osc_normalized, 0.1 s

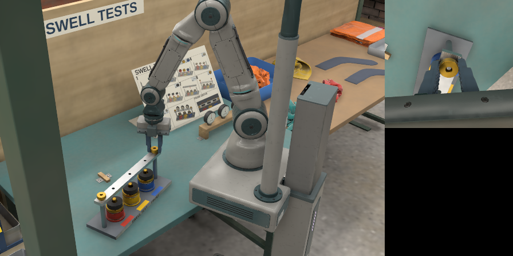R 367 107 987, 0 0 -100, -93 -37 0, 27. Base. Camera -413 1325 1967, 39 -76 -53, -88 -47 2

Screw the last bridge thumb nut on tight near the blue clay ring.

[0.000, 0.000, 0.000, -0.006, -0.003, -0.319, 0.70, 0.000, 0.000, 0.000]
